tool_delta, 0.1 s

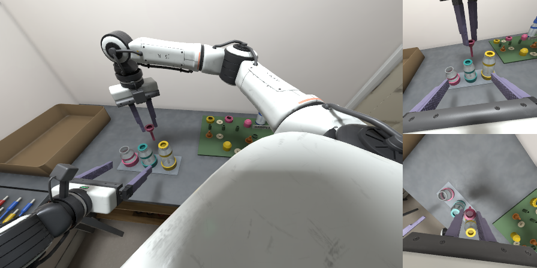R -202 345 384, 0 100 -1, 83 0 55, 36. L -240 395 230, 9 57 81, 99 0 -12, 128. Base. Head -47 45. Camera 527, 0 71 70, 100 0 0

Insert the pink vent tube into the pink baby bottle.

R513446496500501496497 L500500500500500500500 B500500500 E501500
